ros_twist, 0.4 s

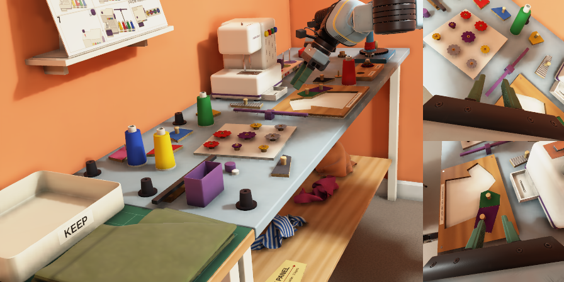R 561 -15 88, 10 63 -77, 99 -14 1, 36. L 537 351 126, 55 27 -79, 44 -90 0, 36. Base. Camera 121 1890 551, 40 -85 -35, -92 -39 -10

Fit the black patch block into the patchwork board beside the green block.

right_twist: {linear: {x: -0.026, y: -0.260, z: -0.001}, angular: {x: 0.01, y: 0.00, z: -0.57}}
right_gripper: {position: 0.036}
left_twist: {linear: {x: 0.000, y: 0.000, z: 0.000}, angular: {x: 0.00, y: 0.00, z: 0.00}}
left_gripper: {position: 0.036}
cmd_vel: {linear: {x: 0.000, y: 0.000}, angular: {z: 0.000}}
